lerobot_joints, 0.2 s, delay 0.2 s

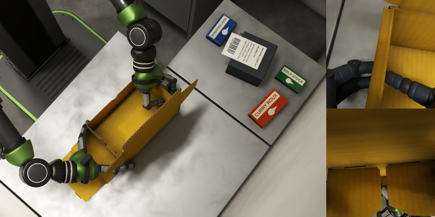R joints 14 5 64 74 -54 148, 518 -128 808, 0 83 -56, -100 0 0, 126, tips 0 -86 138, 12 86 139, -12 89 137. L joints -13 -3 80 45 -44 67, 549 84 791, 58 4 -81, 3 -100 -3, 9, tips 0 13 128, 12 -12 132, -12 -13 131. Torso joints 721. Base. Camera 764 -189 2030, -16 19 -97, 76 65 1
{"right_j1.pos": 14.2, "right_j2.pos": 5.1, "right_j3.pos": 63.5, "right_j4.pos": 73.8, "right_j5.pos": -53.7, "right_j6.pos": 147.5, "right_grip.pos": 100, "right_thumb_x.pos": 0.0, "right_thumb_y.pos": -86.4, "right_thumb_z.pos": 138.1, "right_index_x.pos": 11.5, "right_index_y.pos": 86.2, "right_index_z.pos": 139.1, "right_middle_x.pos": -11.5, "right_middle_y.pos": 88.8, "right_middle_z.pos": 136.8, "left_j1.pos": -12.7, "left_j2.pos": -2.9, "left_j3.pos": 80.4, "left_j4.pos": 44.6, "left_j5.pos": -44.4, "left_j6.pos": 67.4, "left_grip.pos": 7, "left_thumb_x.pos": 0.0, "left_thumb_y.pos": 13.1, "left_thumb_z.pos": 127.8, "left_index_x.pos": 11.5, "left_index_y.pos": -11.9, "left_index_z.pos": 132.3, "left_middle_x.pos": -11.5, "left_middle_y.pos": -13.1, "left_middle_z.pos": 131.3, "t1.pos": 720.7, "forward.pos": 0.0, "left.pos": 0.0, "turn_left.pos": 0.0}

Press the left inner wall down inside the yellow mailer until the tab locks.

{"right_j1.pos": 14.2, "right_j2.pos": 5.4, "right_j3.pos": 63.1, "right_j4.pos": 73.9, "right_j5.pos": -53.5, "right_j6.pos": 147.5, "right_grip.pos": 100, "right_thumb_x.pos": 0.0, "right_thumb_y.pos": -81.6, "right_thumb_z.pos": 140.9, "right_index_x.pos": 11.5, "right_index_y.pos": 79.2, "right_index_z.pos": 142.6, "right_middle_x.pos": -11.5, "right_middle_y.pos": 83.4, "right_middle_z.pos": 139.8, "left_j1.pos": -11.5, "left_j2.pos": -3.6, "left_j3.pos": 80.8, "left_j4.pos": 48.0, "left_j5.pos": -45.4, "left_j6.pos": 62.3, "left_grip.pos": 8, "left_thumb_x.pos": 0.0, "left_thumb_y.pos": 15.2, "left_thumb_z.pos": 127.8, "left_index_x.pos": 11.5, "left_index_y.pos": -13.1, "left_index_z.pos": 132.4, "left_middle_x.pos": -11.5, "left_middle_y.pos": -14.2, "left_middle_z.pos": 131.6, "t1.pos": 720.7, "forward.pos": 0.0, "left.pos": 0.0, "turn_left.pos": 0.0}
